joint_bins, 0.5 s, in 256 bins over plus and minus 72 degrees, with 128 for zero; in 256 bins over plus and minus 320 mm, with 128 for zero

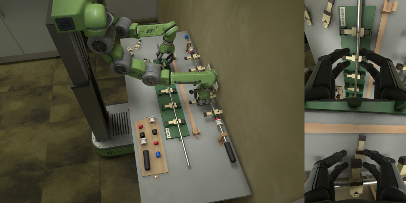R joints 14 26 24 48 143 123 32, 595 -298 53, -1 11 -99, -3 99 11, 39, tips 18 -28 146, 18 27 147, -18 27 147, -18 -27 146. L joints -29 -15 75 48 121 151 -33, 427 -6 135, -11 0 -99, 99 0 -11, 25, tips 19 21 147, 18 -21 146, -18 -20 146, -18 21 146. Torso joints 801. Base. Camera 179 -1058 1231, 9 56 -82, 99 -17 -1

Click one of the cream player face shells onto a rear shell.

125 132 117 127 138 111 154 78 128 128 128 128 128 128 128 128 128 128 128 128 128 128 128 128 128 128 128 52 128 128 128 128 128 128 128 128 128 128 128 128 128 128 128 128
